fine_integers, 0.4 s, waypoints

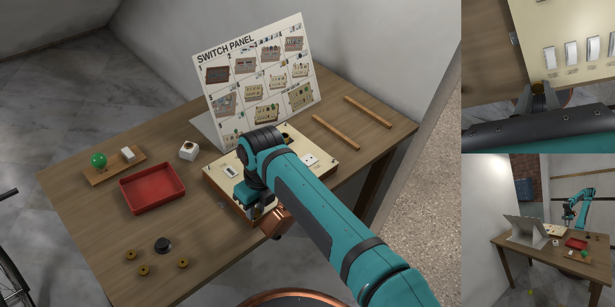R 289 -113 895, 0 0 -100, -21 -98 0, 24. Base. Camera -13 387 1710, 42 -55 -72, -78 -62 2
28947,-11300,89489,31202,-3366,72,2370,0,0,0

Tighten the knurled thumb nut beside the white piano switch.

28965,-11274,89534,30842,5845,76,3370,7,7,0
